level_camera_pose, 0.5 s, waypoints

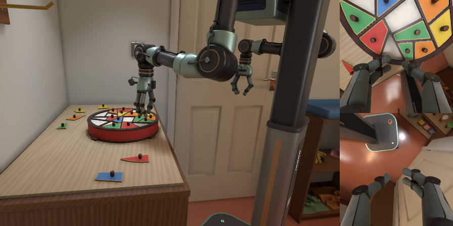R 389 222 1174, 0 100 0, -73 0 69, 25, tips 0 -22 146, 12 21 146, -12 21 146. L -91 264 888, -1 100 0, 48 0 88, 23, tips 0 21 146, 12 -20 147, -12 -19 146. Base. Camera 382, 1 29 96, 100 -3 0
R597556543500600500427500569025t500500500i500500500m500500500 L477566472499600500548500588023t500500500i500500500m500500500 B500500500

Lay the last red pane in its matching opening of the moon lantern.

R597555543500600500427500569025i500500501m500500501 L479571432500600500506500600024t500502500m500499500
